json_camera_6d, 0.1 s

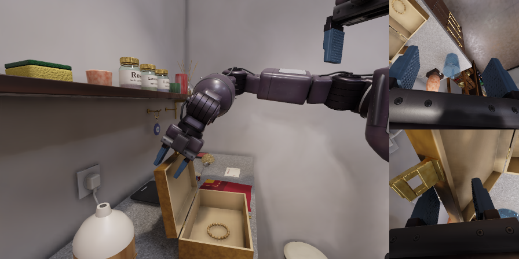R -67 95 482, -51 85 9, 85 52 -10, 49. L 266 -122 275, -1 99 15, 47 14 -87, 94. Camera 390, 1 -99 -15
{"right": {"position": [-0.067, 0.095, 0.482], "rotation": [0.132, -0.031, 0.991, 0.849, 0.519, -0.097], "gripper": 0.049}, "left": {"position": [0.266, -0.122, 0.275], "rotation": [0.881, -0.067, 0.469, 0.473, 0.137, -0.870], "gripper": 0.094}}

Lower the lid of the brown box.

{"right": {"position": [-0.060, 0.101, 0.478], "rotation": [0.143, -0.059, 0.988, 0.839, 0.537, -0.090], "gripper": 0.049}, "left": {"position": [0.266, -0.122, 0.275], "rotation": [0.881, -0.067, 0.469, 0.474, 0.137, -0.870], "gripper": 0.094}}
